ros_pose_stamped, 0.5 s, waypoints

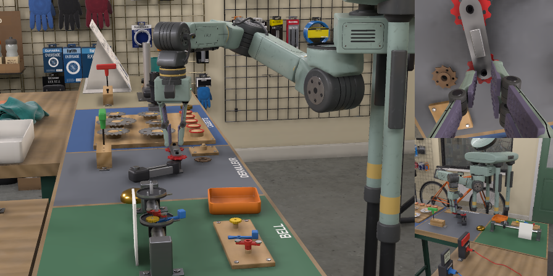R 609 66 66, 0 0 -100, 100 6 0, 18. Base. Camera 309 1680 452, 13 -96 -23, -99 -13 -1
pose: {position: {x: 0.6086, y: 0.0662, z: 0.0655}, orientation: {x: 0.684, y: 0.729, z: 0.000, w: 0.001}}
gripper: {position: 0.0177}
base: {forward: 0.0000, left: 0.0000, turn_left: 0.000}

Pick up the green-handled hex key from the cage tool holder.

pose: {position: {x: 0.6085, y: 0.0667, z: 0.0995}, orientation: {x: 0.720, y: 0.694, z: 0.000, w: 0.000}}
gripper: {position: 0.0577}
